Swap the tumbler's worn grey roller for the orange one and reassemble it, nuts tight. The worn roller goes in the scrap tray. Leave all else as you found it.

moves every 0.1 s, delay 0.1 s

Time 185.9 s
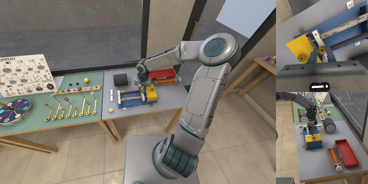C551 R506652374500600500405500531036e561543326

R500499499500559500500
R500500500500560500500
R500500501500560500500
R500500500500559500500
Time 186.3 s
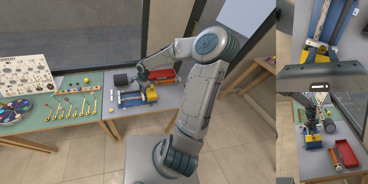C551 R506652374500600500465500594038e551537323

R501500500500559500500
R501500500500559500500
R500500500500559500500
R500499500500559500500e485496495
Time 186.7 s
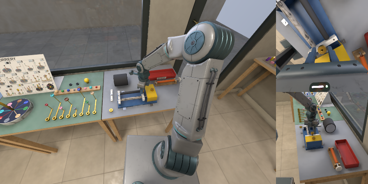C551 R506652374500600501551500586038e542534319

R500500500500559500500
R500500500500559500500
R500500500500559500500
R500500500500559500500
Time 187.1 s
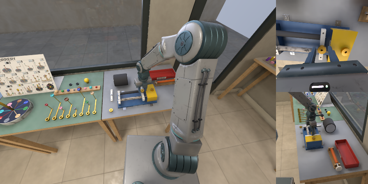C551 R506652375500600501599500513038e536532317

R500499500500559500500
R500499500500559500500
R500500500500559500500
R500500500500559500500
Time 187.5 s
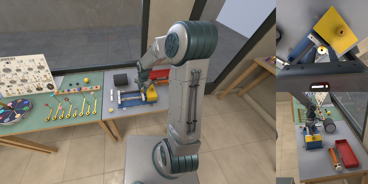C551 R506651375500600501572500431038e528531315

R500500500500559500500
R500500500500559500500
R500500500500559500500e489500497
R500500500500555500500
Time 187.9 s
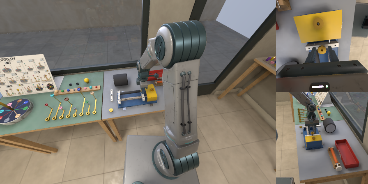C551 R506651375500600500492500400038e522531313

R501500500500534500500
hold
R501500500500501500500
hold
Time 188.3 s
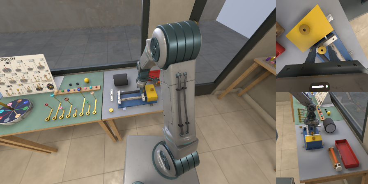C551 R506651375500600500462500407038e520531313

R500500500500496500462
R500500500500475500500
R500500500500453500500
R500500500500443500500
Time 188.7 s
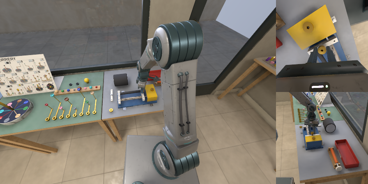C551 R506651375500600500498500400027e523531314

R500500500500441500500
R500500499500440500500
R500500499500441500500
R500500499500441500500
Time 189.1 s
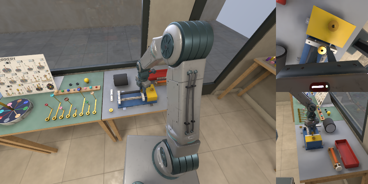C551 R506651375500600501576500435027e529531315

R500500499500441500500
R500500499499441500500
R500500499499441500500e520504506
R500500499500441500500
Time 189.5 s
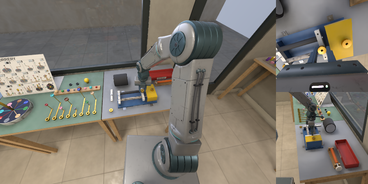C551 R506651375500600500598500519027e536532317

R500500499500441500500
R501500499499441500500
R501500499499440500500
R501500499500440500500
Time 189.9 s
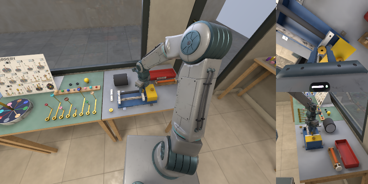C551 R506651375500600500546500589027e544534320

R501500499500441500500
R501500499500441500500
R501500499500441500500e523510509
R501500499500441500500
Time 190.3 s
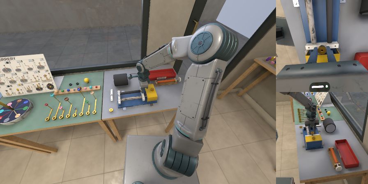C551 R506651374500600501459499591027e553538323

R501500499500441500500
R500499499500441500500
R500498500500445500500
R500499500500466500500
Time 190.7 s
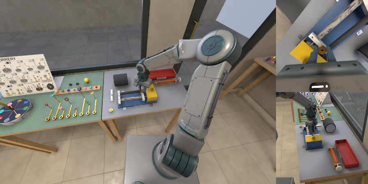C551 R506651374500600501404500528027e561543326

R500500500500488500500
hold
hold
R500494500500513500500
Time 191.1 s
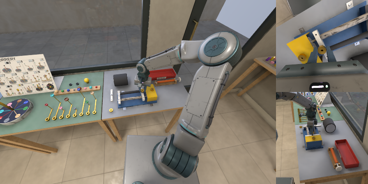C551 R506651374500600501402500517027e563544327

R502488499500527500500
R512483496500539500500
R525481492500547500500
R537485488500550500500
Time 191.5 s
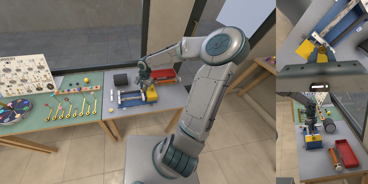C551 R512644373500600501425499566027e559536317

R545492486499551500500e501481466
R548500486499551500500e502485471
R548507485500550500500
R545516485500550500500
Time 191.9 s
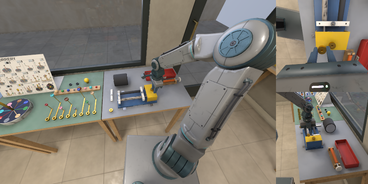C551 R532644367500600501493499600027e559528304

R541525487499550500500
R534535491499550500500
R524541493500550499500
R514540495500551499500
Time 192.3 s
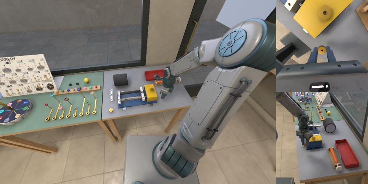C551 R547658362499600500564500577027e559531309

R507535497500549499500
R503526499500542499500
R500516500500533500500
R500509500500518500500
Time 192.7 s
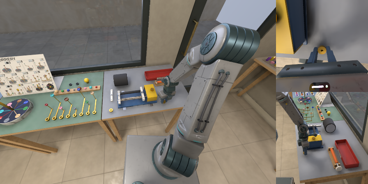C551 R549670361500600500597500524027e555535318

R500506500500506500500
R500503500
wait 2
R500500500
hold
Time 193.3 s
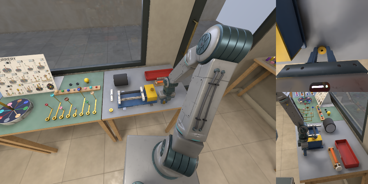C551 R549671362500600500598500518027e555535319

hold
hold
R500500500500500500515
hold
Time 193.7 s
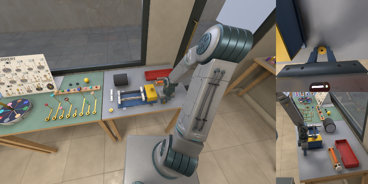C551 R549671361500600500598500519029e554535319

hold
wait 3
R500499500
R500497500
R500492500
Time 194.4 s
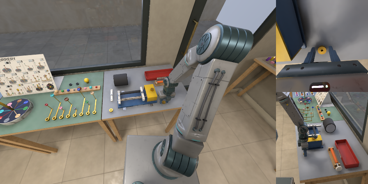C551 R549671361500600500598500519042e554535318

R500487500500502500500
R499484500500512500500
R499481501500525500500
R497478503500538500500
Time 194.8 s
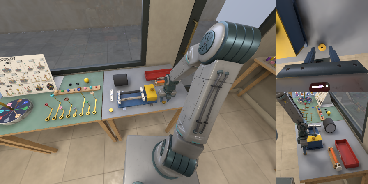C551 R549664362500600500600500500042e552531313

R495476504500547500500
R492477505500550500500
R490478506500551500500
R487480509500551500500
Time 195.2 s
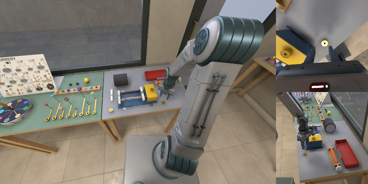C551 R545654364500600501574500432042e543527307

R485482511500551500500
R483485512500550500500
R482488513500550500500
R481492514500551500500
